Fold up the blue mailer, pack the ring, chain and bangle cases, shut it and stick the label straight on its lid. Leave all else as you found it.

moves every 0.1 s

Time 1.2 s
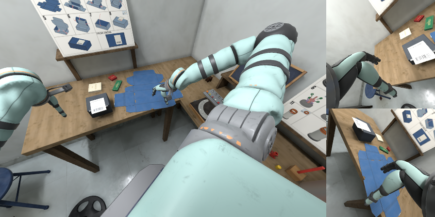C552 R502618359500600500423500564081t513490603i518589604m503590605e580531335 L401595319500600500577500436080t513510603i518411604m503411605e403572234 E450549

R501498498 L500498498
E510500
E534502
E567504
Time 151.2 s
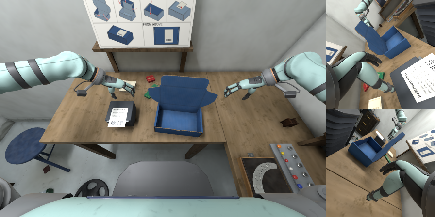C559 R582602328492600502402492518069t513498605i518580605m503581605e631560257 L456602329508600502402508483070t512502605i518419605m503419606e380543277 E500552

R499499499e502506503 Le498509502
Re502505503 L500499499e499508502
Le499507502
R500500499
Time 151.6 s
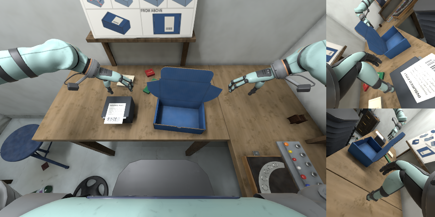C560 R582595325492600501402492518069t513498605i518580605m503581605e632555254 L456595326508600502402508483070t512502605i518419605m503419606e379539273 E500552

L500499499
hold
hold
hold
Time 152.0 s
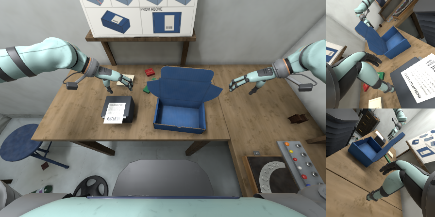C560 R582595325492600502402492518069t513498605i518580605m503581605e632555254 L456595326508600502402508483070t512502605i518419605m503419606e378539273 E500552

hold
L505503510502498501500t500501500
L511506521505496502500
R500499499 L517510533507495504500
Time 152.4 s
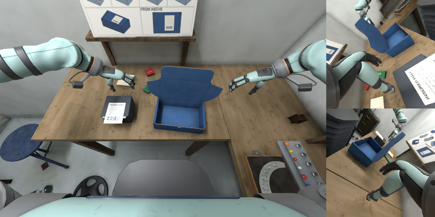C560 R582595325492600501402492518069t513498605i518580605m503581605e632555254 L459596331507600505402507481071t512503605i518419605m503419606e381540277 E500552

L522513543509493505500
L525514547511492506500
L525513547512492506500
L525512547512492505500
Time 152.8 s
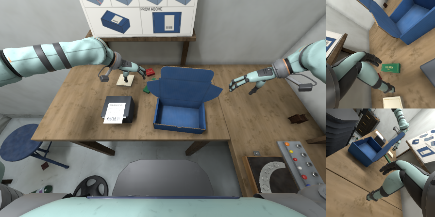C560 R582595325492600501402492518069t513498605i518580605m503581605e632555254 L468603351497598519404502471071t512503605i518419605m503419606e394545290 E500552

L525513548512492505500
L525514548512492506500
L524513546511492506500
L520510537510493504500e539509517
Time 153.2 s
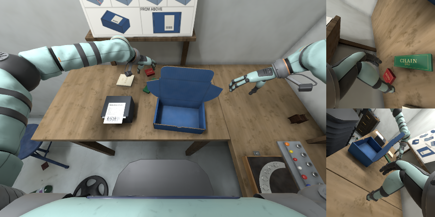C560 R582595325492600501402492518069t513498605i518580605m503581605e632555254 L479609373486594532408500460071t512503605i518419605m503419606e412550301 E500552

L513507525508495503500
L506502513
hold
L499499499
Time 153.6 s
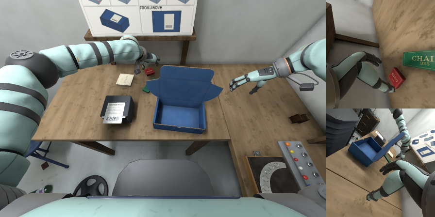C560 R582594324492600501402492518069t513498605i518580605m503581605e632554253 L482610380482591537410500457071t512503605i518419605m503419606e419551304 E500552

L499499499501500500500
hold
L500500499
L499502500
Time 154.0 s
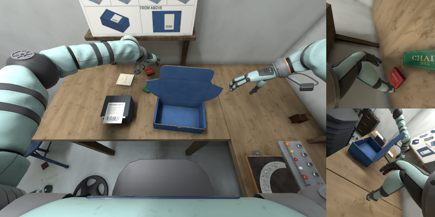C560 R582594324492600501402492518069t513498605i518580605m503581605e632554253 L483611380482591538410500457071t512503605i518419605m503419606e419551304 E500552

L497506502
L496511503
L495514505
L495515505
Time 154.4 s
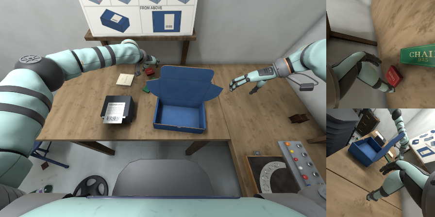C560 R582594324492600501402492518069t513498605i518580605m503581605e632554254 L481616382482591538410500457071t512503605i518419605m503419606e421555304 E500552

L496515505
L496515505
L496515505
L496511504
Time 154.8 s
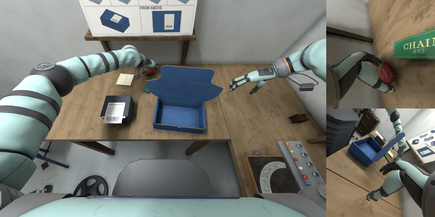C560 R582594324492600501402492518069t513498605i518580605m503581605e632554253 L480624386482591538410500457071t512503605i518419605m503419606e425561304 E500552

L497507502
L498503500
hold
hold
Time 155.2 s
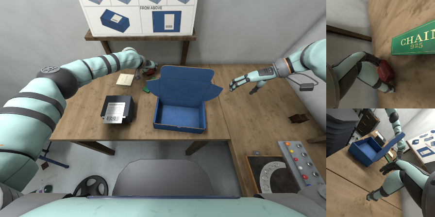C560 R582594325492600501402492518069t513498605i518580605m503581605e632554254 L479625386482591538410500457071t512503605i518419605m503419606e426562304 E500552

Lt500497500i500503500m500502500
Lt500492500i500508500m500508500
Lt500488500i500512500m500512500
Lt500489500i500513500m500512500
Lt500489500i501513500m500512500
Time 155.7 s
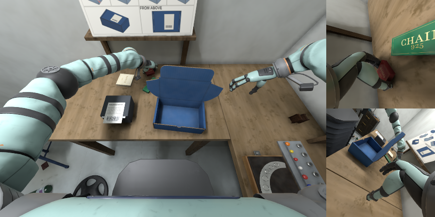C560 R582594325492600501402492518069t513498605i518580605m503581605e632554254 L479625386482591538410501457051t513492605i517427605m503430606e426562304 E500552

Lt500490500i501512500m500505500
Lt500496500i501502500m500502499
Lt501485498i500506500m500505498
Lt502475495i500513498m500509497
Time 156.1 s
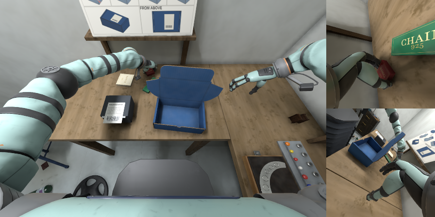C560 R582594325492600501402492518069t513498605i518580605m503581605e632554254 L479625386482591538410501457046t513490605i517431605m503432606e426562304 E500552

Lt502474494i500515498m500510497
Lt501473493i500519497m501514497
hold
hold
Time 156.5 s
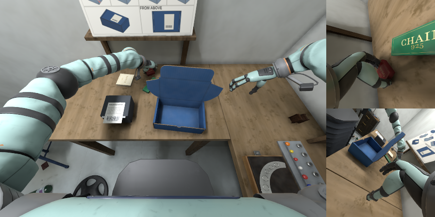C560 R582594325492600501402492518069t513498605i518580605m503581605e632554254 L479625386482591538410501457043t513488604i517432605m503432605e426562304 E500552

Lm500514497
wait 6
L500489493
L500477484500501501500
L495470468500504500500
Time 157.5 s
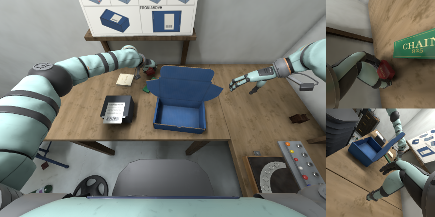C560 R582594324492600501402492518069t513498605i518580605m503581605e632554253 L480621383482591538410500457043t513489604i517433605m503433605e422558303 E500552

L488470453500507500500e456473488
L483472446499508500500
L481475444499508500500
L481477443499509500500
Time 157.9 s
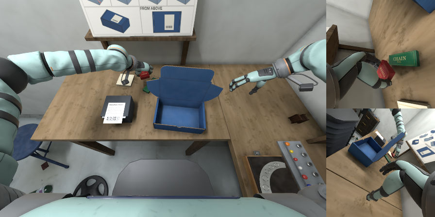C560 R582594325492600501402492518069t513498605i518580605m503581605e632555254 L474609362486590541406500467043t513489604i517433605m503433605e401548296 E500552

L481477443499509500500
L482477444498509500500
L484477443498509500500
L494478442499509500500
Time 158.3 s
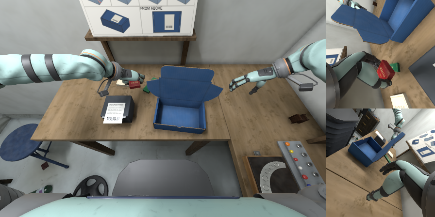C560 R582594325492600501402492518069t513498605i518580605m503581605e632555254 L467599338492590542402500480043t513489604i517433605m503433605e385539282 E500552

L506481443499509500500
L522488449498509500500
L536495458498510500500t500472493i500517497m501512497
L548504472499510500500
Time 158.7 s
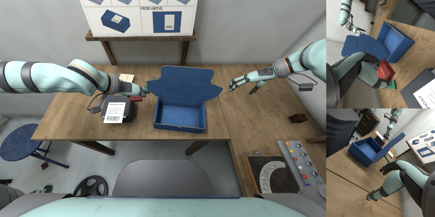C560 R582594325492600501402492518069t513498605i518580605m503581605e632555254 L476594316498591542400500494043t513489604i518433605m504433605e385537281 E500552

L555511485500509500500t500475495i500515498m500511498e542518542
L558514490500508500500t500479496i499512498m500510498
L556513491500508500500t501476495i499514498m500511498
L545510492500507499500t502473494i499516497m500512497
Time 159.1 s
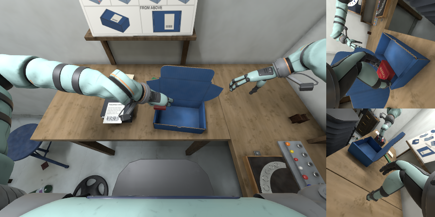C560 R582594325492600501402492518069t513498605i518580605m503581605e632554254 L500600311502591542400499507044t512489604i518433605m504432606e405545298 E500552

L532507493500505499500t502472493m500513497
L516503496500503499500i500517497
Lt503472493
Lt502475495i500514498m500512498
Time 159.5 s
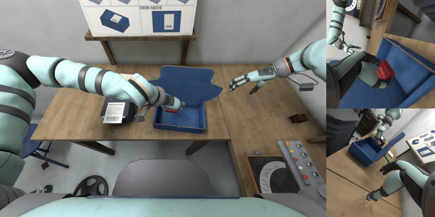C560 R582594325492600501402492518069t513498605i518580605m503581605e632554254 L509602310505591542401500512043t512489604i518433605m504432606e413549302 E500552

Lt502480497i499511499m500510498
hold
Li499511498
hold
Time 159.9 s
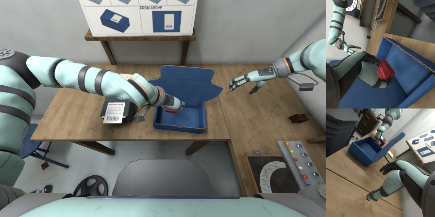C560 R582594325492600501402492518069t513498605i518580605m503581605e632554254 L509602310505591542401500512044t512490605i517433606m503433606e413549302 E500552

L498499499t502476495i500513497m501510497
Lt502473494i500514497m501511497
Lt502471493i500516497m500512497
L499498499
hold
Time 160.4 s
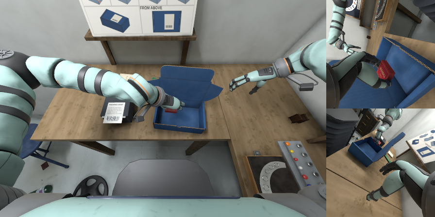C560 R582594325492600501402492518069t513498605i518580605m503581605e632554254 L509602310505591542401500512043t513489605i517433605m503433605e412549302 E500552

L499501502
L500505506
L500512508
L500520507
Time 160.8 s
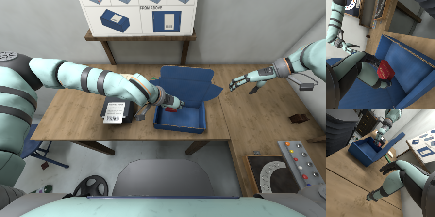C560 R582594325492600501402492518069t513498605i518580605m503581605e632554254 L509606313505591542401500512043t513489605i517433605m503433605e413551302 E500552

L500526504
L499528502501500500500
L499525500
L499519500
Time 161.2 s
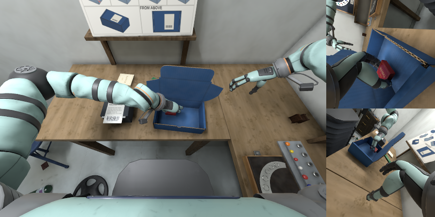C560 R582594325492600501402492518069t513498605i518580605m503581605e632554254 L510618314505591542401500512043t513489605i517433605m503433605e413560300 E500552

L499513500
L499508499
L499505498
L499505499
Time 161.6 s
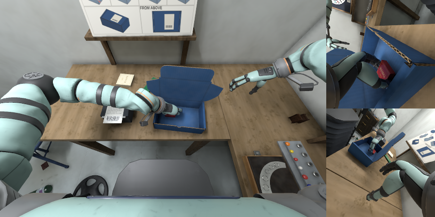C560 R582594325492600501402492518069t513498605i518580605m503581605e632554254 L510623314505591542401500512043t513489605i517433605m503433605e414564300 E500552

L499503499t501485498i500508499m500506499
Lt499500500i500501500m500501500
L499499499t500501500i500499500m500499500
Lt500501500i500498500m500498500
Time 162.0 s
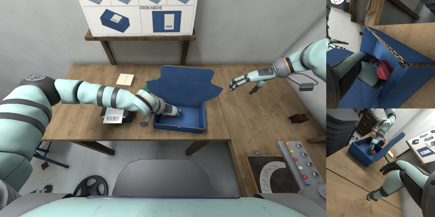C560 R582594325492600501402492518069t513498605i518580605m503581605e632554254 L510624314505591542401500512047t513492605i517432605m503432606e414565299 E500552

Lt500501500i500498500m500498500
Lt500502500i500497500m500497500
Lt500507499i500493500m500493499
Lt500505500m500495500
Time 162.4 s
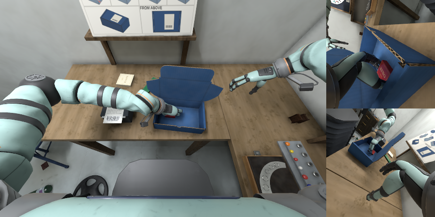C560 R582594325492600501402492518069t513498605i518580605m503581605e632554254 L510624314505591542401500512053t513494605i517428605m503428605e414565299 E500552

Lt500502500i500497500
hold
hold
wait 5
L499486499t500501500i500498500m500498500
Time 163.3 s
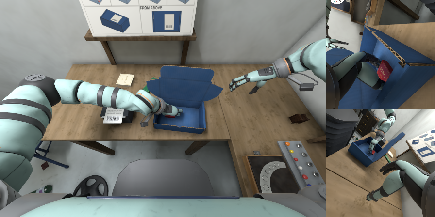C560 R582594325492600501402492518069t513498605i518580605m503581605e632554254 L510623314505591542401500512059t512497604i517425605m503425606e414565299 E500552

L499470499
L499456496
L494448495500501500500
L475456500499504501500
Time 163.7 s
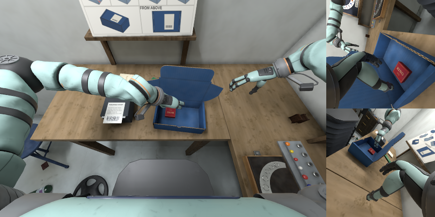C560 R582594325492600501402492518069t513498605i518580605m503581605e632554254 L507604314506590542401500513061t512498604i517423605m503423606e411552301 E500552

L455470506498506501500
L445480510498507500500
L441485512498508500500
L441488515498508501500
